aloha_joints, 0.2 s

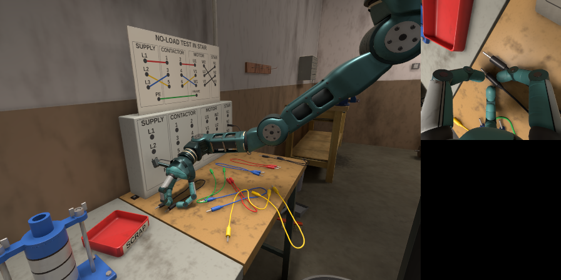R joints -12 43 40 73 -78 86, 573 292 10, -2 53 -85, 4 -85 -53, 25, tips 0 -21 137, 18 10 136, -18 11 136. Torso joints 589. Base. Camera 147 667 381, 55 -79 -27, -82 -57 -4
[-0.215, 0.749, 0.692, 1.277, -1.369, 1.497, 0.17, 0.000, -0.021, 0.137, 0.018, 0.010, 0.136, -0.018, 0.011, 0.136, 0.589, 0.000, 0.000, 0.000]

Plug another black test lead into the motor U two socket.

[-0.216, 0.762, 0.641, 1.285, -1.357, 1.461, 0.13, 0.000, -0.017, 0.137, 0.015, 0.009, 0.136, -0.015, 0.009, 0.136, 0.589, 0.000, 0.000, 0.000]
